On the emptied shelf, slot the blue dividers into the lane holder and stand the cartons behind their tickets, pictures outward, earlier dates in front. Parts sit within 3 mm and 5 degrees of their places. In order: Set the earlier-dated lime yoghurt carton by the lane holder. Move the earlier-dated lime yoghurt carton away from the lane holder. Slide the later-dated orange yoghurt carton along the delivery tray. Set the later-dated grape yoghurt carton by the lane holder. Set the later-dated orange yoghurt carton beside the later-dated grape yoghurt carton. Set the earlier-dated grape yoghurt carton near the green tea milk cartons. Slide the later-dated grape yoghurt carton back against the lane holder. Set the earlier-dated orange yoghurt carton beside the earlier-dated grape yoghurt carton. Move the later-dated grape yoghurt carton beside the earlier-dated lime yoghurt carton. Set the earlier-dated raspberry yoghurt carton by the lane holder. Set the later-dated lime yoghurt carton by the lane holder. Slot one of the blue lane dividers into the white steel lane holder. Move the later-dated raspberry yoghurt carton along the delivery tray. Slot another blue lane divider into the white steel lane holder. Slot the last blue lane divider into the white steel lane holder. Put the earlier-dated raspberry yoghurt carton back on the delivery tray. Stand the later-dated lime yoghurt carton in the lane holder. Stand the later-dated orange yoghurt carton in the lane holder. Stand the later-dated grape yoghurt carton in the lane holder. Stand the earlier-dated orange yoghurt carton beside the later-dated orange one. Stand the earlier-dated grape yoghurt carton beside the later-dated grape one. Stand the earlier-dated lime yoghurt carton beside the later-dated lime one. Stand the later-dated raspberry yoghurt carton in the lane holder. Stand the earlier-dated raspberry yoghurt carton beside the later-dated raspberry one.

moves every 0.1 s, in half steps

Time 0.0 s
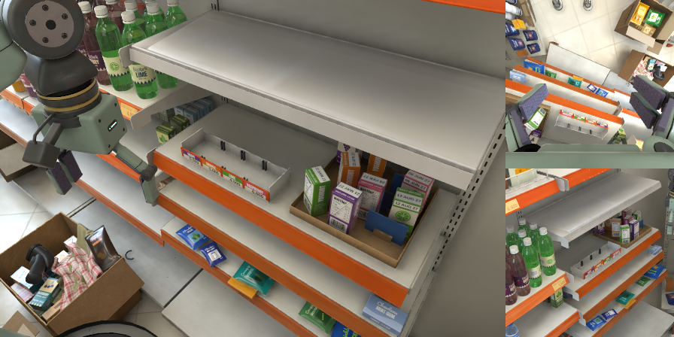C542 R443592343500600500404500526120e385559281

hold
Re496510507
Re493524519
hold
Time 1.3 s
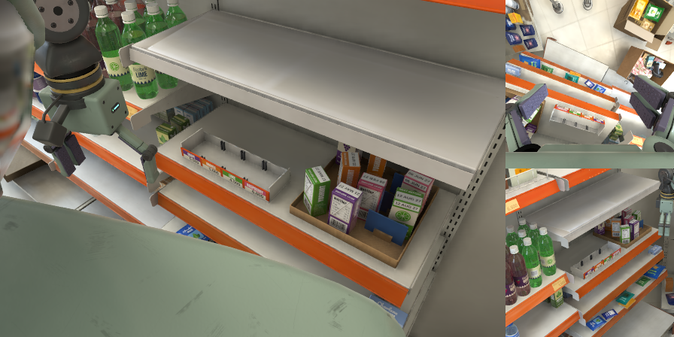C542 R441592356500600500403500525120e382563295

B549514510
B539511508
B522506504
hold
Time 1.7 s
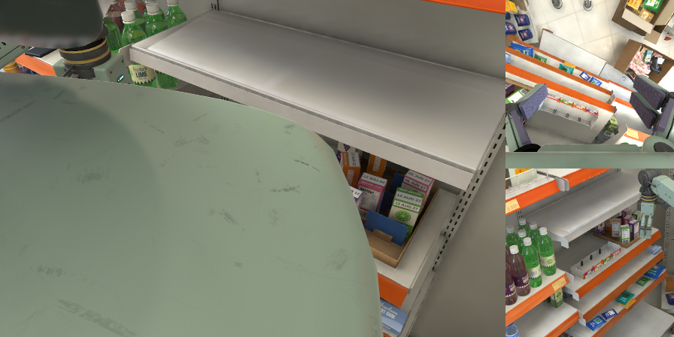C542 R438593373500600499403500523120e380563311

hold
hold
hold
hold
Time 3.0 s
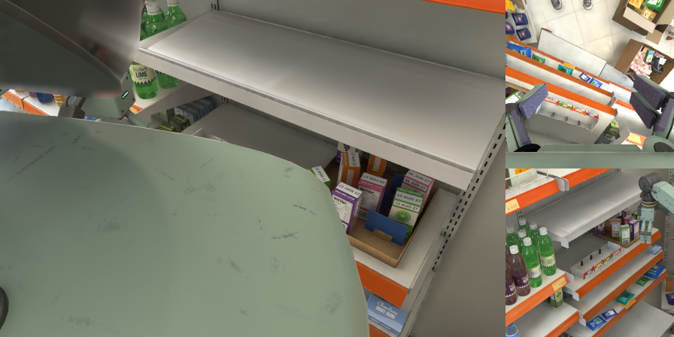C542 R438600372500600500403500523120e380571310

R500554500e498550500
R500552500e498550500
R500548500e500548500
R500544500e500546500
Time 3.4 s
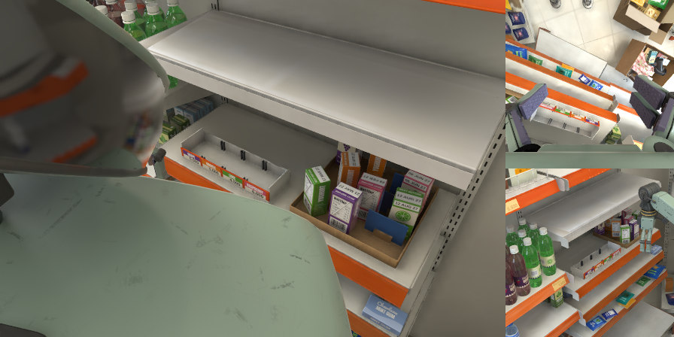C542 R438611372500600500403500523120e380581310

R500544500e500544500
R500544500e500542500
R500542500e500540500
R500540500e500540500
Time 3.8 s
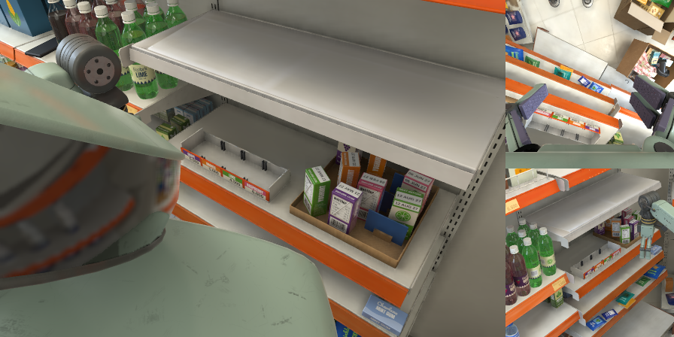C542 R438620372500600500403500523120e380590310

R500538500e500540500
R500538500e500540500
R500540500e500540500
R500540500e500540500
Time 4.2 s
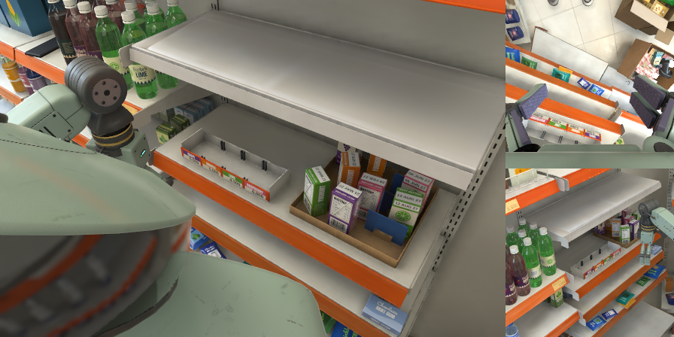C542 R438628372500600500403500523120e380598310

R500540500e500540500
R500540500e500542500
R500542500e502542500
R500544500e500544500
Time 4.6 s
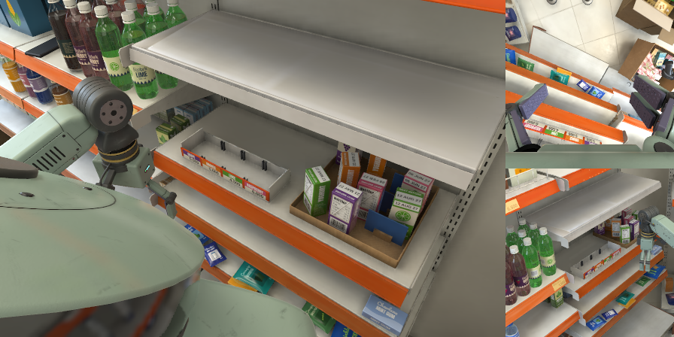C542 R438636372500600500403500523120e380606310

R500540500e500542500
R500544500e500544502
R500542500e500542500
R500542500e500542500
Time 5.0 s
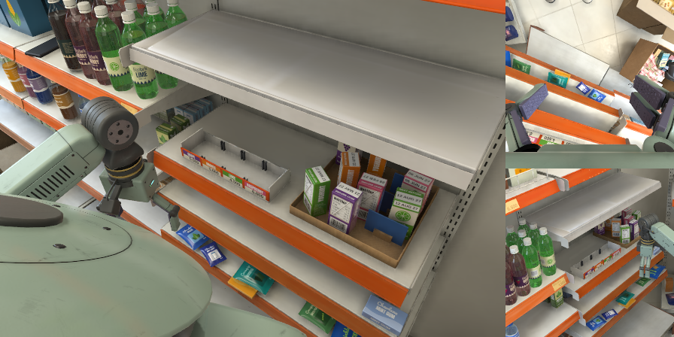C542 R438645372500600500403500523120e380615310

R500542500e500540500
R500538500e500538500
R500540500e500540500
R500536500e502538500
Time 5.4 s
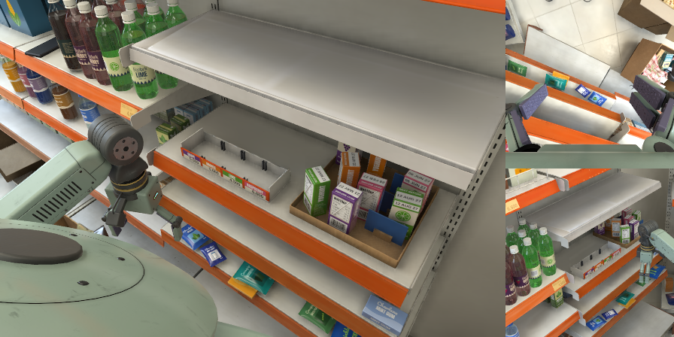C542 R438653372500600500403500523120e380623310

R500544500e500544500
R500542500e500542500
R500542500e500542500
R500542500e500542500
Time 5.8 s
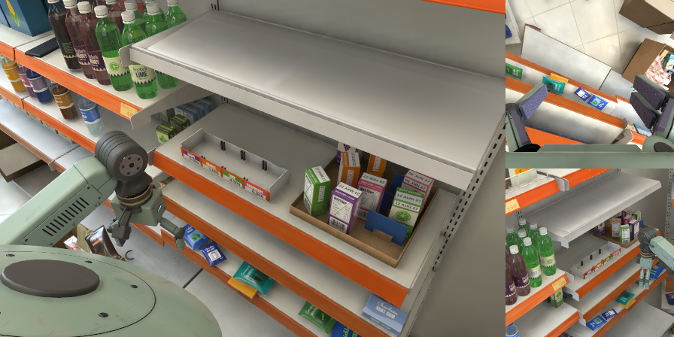C542 R438662372500600500403500523120e380632310

R500540500e500542500
R500544500e500544500
R500542500e500542500
R500540500e500540500
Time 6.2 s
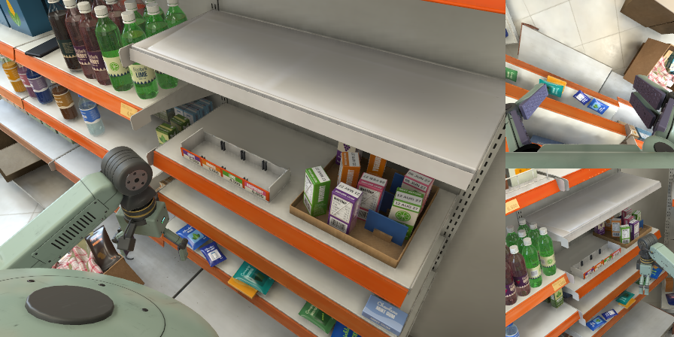C542 R438671372500600500403500523120e380641310

R500534500e502536500
R500528500e504532501
R500518500e502522500
R500508500
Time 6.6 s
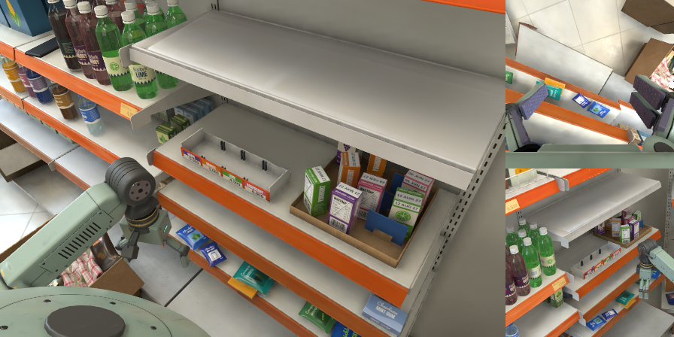C542 R438676372500600500403500523120e380647310

hold
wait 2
R500502500
hold
R500502500500472500500
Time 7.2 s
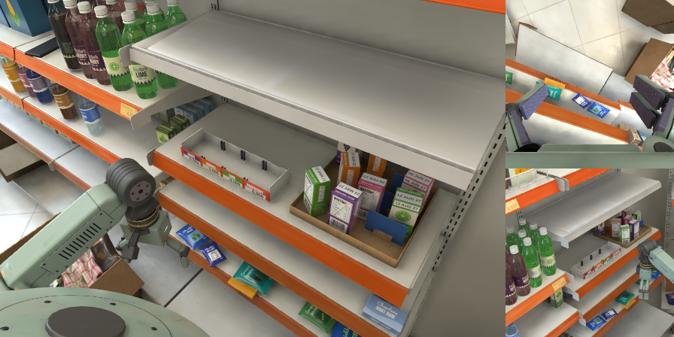C542 R438676372500600500403500523120e380647310

R500500500500428500500
R500500500500396500500e510472478
R500500500500384500500e505486487
R500502500500384500500e500502500
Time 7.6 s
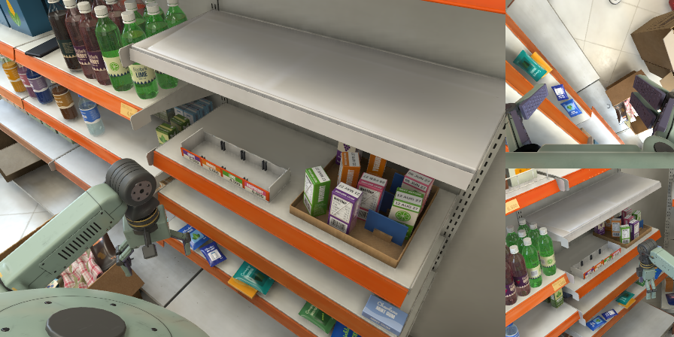C542 R438677372500600500408500461120e382642307

R500500500500384500500e500502502
R500500500500384500500e497506503
R500500500500384500500e498504501
R500500500500384500500e500502502
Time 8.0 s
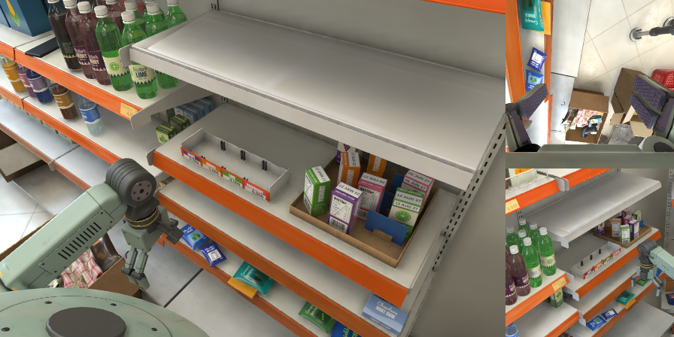C542 R438676372500600500466500406120e382643307

R500500500500384500500e500502500
R500500500500384500500e500502500
R500500500500384500500e500498498
R511496505506408500500e500496500
